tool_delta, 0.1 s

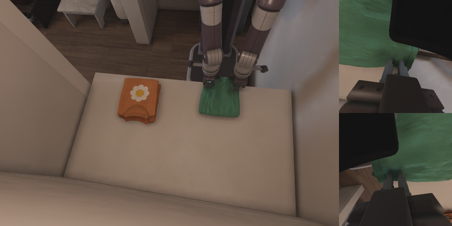R 100 895 465, 0 100 -1, -15 -1 -99, 17. L 225 895 447, 0 100 -1, 14 1 99, 18. Base. Camera 916, -9 94 34, 100 9 0

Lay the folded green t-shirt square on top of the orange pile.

R500500497500500499501 L499500496500500500500
